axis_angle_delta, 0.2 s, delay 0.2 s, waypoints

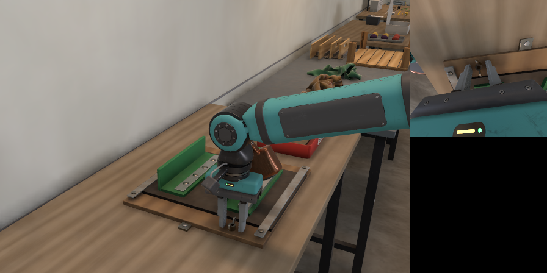R 531 33 868, 0 0 -100, 98 19 -1, 33. Camera 149 714 1402, 51 -76 -39, -83 -56 1

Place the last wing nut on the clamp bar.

position: 0.0 0.0 0.1; gripper: 0.0
